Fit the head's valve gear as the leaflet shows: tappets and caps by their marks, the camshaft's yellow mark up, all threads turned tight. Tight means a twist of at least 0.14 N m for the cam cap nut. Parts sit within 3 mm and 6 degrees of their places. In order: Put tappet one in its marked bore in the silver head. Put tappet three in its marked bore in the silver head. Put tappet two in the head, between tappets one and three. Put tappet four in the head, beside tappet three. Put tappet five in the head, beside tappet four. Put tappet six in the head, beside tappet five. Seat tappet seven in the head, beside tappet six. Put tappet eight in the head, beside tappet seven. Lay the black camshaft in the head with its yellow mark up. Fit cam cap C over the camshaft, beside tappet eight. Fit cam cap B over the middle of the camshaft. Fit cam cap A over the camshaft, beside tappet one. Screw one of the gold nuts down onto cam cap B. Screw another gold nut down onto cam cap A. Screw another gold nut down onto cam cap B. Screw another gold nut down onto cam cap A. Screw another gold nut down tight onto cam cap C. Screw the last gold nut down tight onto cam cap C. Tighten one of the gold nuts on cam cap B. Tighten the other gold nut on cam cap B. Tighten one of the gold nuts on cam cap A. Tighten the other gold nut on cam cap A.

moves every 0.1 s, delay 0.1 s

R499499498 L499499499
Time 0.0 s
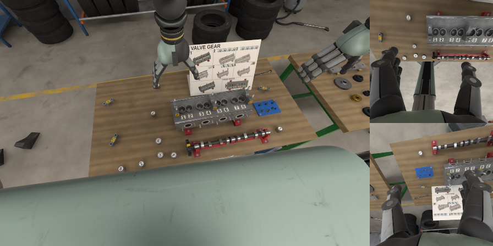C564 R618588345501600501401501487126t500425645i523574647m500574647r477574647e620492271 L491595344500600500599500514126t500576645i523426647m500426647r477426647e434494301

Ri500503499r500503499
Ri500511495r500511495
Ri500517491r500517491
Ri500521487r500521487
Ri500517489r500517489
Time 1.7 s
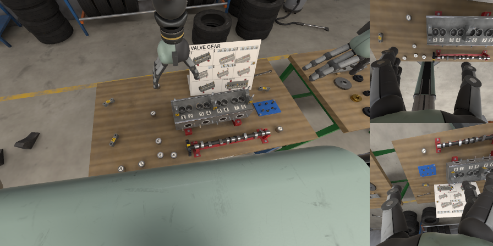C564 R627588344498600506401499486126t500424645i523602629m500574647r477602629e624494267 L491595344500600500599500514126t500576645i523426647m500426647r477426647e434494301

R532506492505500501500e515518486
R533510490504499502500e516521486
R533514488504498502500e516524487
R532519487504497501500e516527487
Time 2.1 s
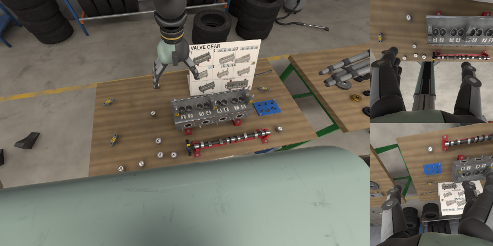C564 R642592341495599512401497485126t500424645i523602629m500574647r477602629e631502260 L491595345500600500599500514126t500576645i523426647m500426647r477426647e434494301

R530524487504496501500e516530489
R527529487503495502500e516534492
R522533488502494502500e514535496
R517537490501492501500e512537500 L499500498
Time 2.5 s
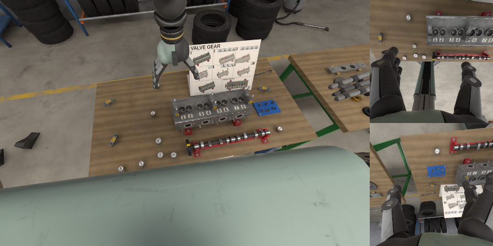C564 R655604336491598517402495479126t500424645i523602629m500574647r477602629e638515254 L491595345500600500599500514126t500576645i523426647m500426647r477426647e434494301

R511539493501491501500e510537503
R506541496501489501500e508537508
R502541499500487501500e506537513
R497539502500485500500e504536516
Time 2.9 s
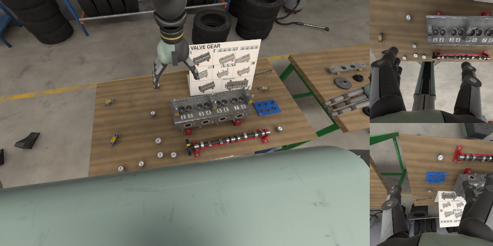C564 R660622333486598516407493464126t500424645i523602629m500574647r477602629e642530254 L491595345500600500599500514126t500576645i523426647m500426647r477426647e433494301

R494537505500484499500e501534520
R491533509499483498500e499529524
R490529511499483498500e497524527
R489525513499482497500
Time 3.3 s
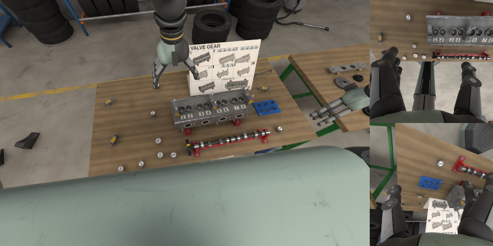C564 R658638337484598511419493442126t500424645i523602629m500574647r477602629e643544262 L491595344500600500599500514126t500576645i523426647m500426647r477426647e433494301

R490519515499481496500
R491514516499481496500e492516528
R493508517500482495500e492506527
R495503518500483495500e491502528
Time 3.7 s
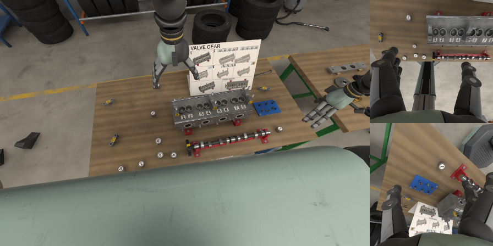C564 R654647343486599505437495422126t500424645i523602629m500574647r477602629e640552272 L491595344500600500599500514126t500576645i523426647m500426647r477426647e433494301

R497500517499484494500e490502528
R498498515499486494500e490501523
R499495514499487495500e490499522
R500494512500489495500e492498518
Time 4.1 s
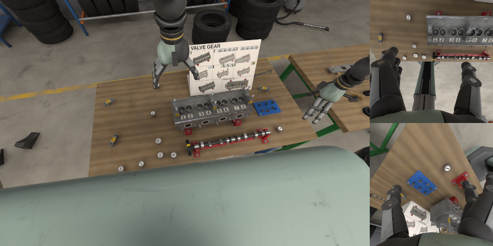C564 R654647351493600501457498410126t500424645i523602629m500574647r477602629e637552282 L491595344500600500599500514126t500576645i523426647m500426647r477426647e433494301

R500493510500491496500e493498516
R500494507499493497500
R501494506500495497500
R500496503500497498500
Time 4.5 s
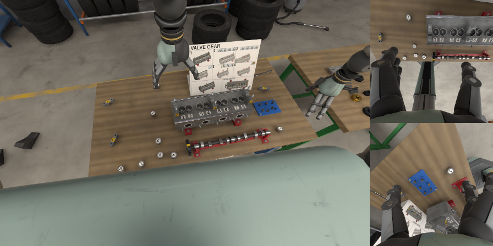C564 R654645355498600500469499405126t500424645i523602629m500574647r477602629e634551288 L491595344500600500599500514126t500576645i523426647m500426647r477426647e433494301

R499498500500498499500
hold
hold
hold
hold
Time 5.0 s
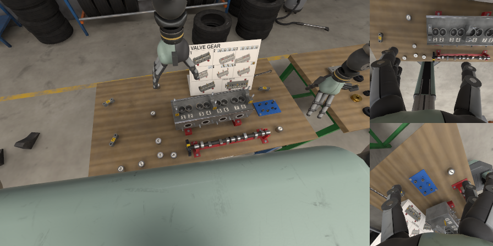C564 R655644356500600500472500404126t500424645i523602629m500574647r477602629e633551289 L491595344500600500599500514126t500576645i523426647m500426647r477426647e433494301

hold
R498497497
hold
hold
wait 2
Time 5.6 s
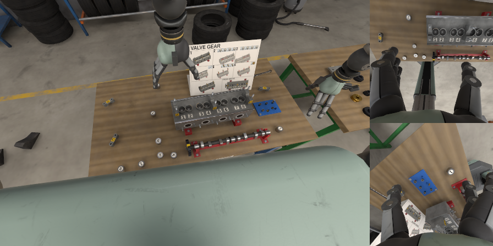C564 R654644356500600500472500404126t500424645i523602629m500574647r477602629e634551289 L491595344500600500599500514126t500576645i523426647m500426647r477426647e433494301

R494506494500497500500t500503500m500498500 L488499500500498500500
R490514489500494500500t500506500m500494500 L477499502500495500500
R488517486500492500500t500509500m500491500 L465499504500492500500
R487517486501491500500t500510500m500490500 L456499505501489500500
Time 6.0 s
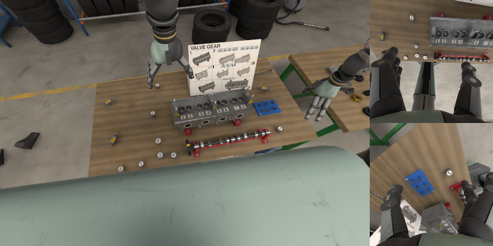C564 R652648353500600500477500403123t500429645i523602629m500569647r477602629e635552287 L485595345500600500598500519126t500576645i523426647m500426647r477426647e430493300

R488518486500491500500t500510500m500489500 L451499505501488500500
R488519486500492500500t500508500m500489500 L449499506500488500500
R488519486500492500500t500507499m500489499 L448500507500488500500
R488519486500491500500t500506499m500489499 L449500506500488500500
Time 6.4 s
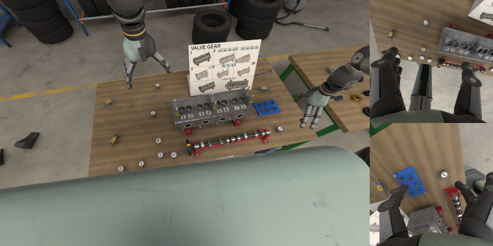C564 R647657348500600500490500400099t500439646i523602629m500556647r477602629e637553283 L464595348501600500593499537126t500576645i523426647m500426647r477426647e416494297

R488519486501491500500t500506500m500489500 L449499505500488500500e469510493
R488518486501491500500t500507500m500489500 L450499505500488500500e468516495
R488518486500491500500t500508500m500489500 L449500503500488500500e469517493
R488518487500492500500t500509500m500488500 L449500500500487501500e472511489
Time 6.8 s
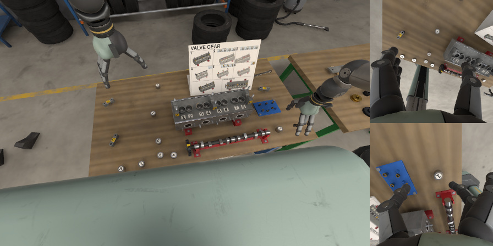C564 R642666342500600500504500400080t500446645i523602629m500543646r477602629e638554279 L442595351501600500585499553126t500576645i523426647m500426647r477426647e400498293

R488519487500492500500t500509500m500495500 L449499495500487501500e474507485
R489519487501492501500t500509500m500495500 L450499490500488501500e475505481
R491517489501493501500t500509500m500496500 L450499486500488500500e474505478
R494513491500495500500t500509500 L451499484500488500500
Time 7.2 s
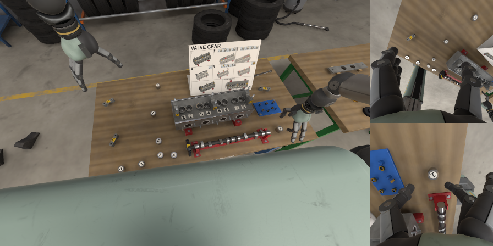C564 R638674337500600500516500401062t500455645i523602629m500535646r477602629e639556278 L420595348501600500573500568126t500576645i523426647m500426647r477426647e388502285

R495507495t500509500m500498500 L450499483500487500500
Rt500510498i500499501m500483496r500499501 L450500483500487501500
Rt500500499i500500501m500499500r500500501 L451500484500488501500
Rt500501500m500502501 L451499484500488500500
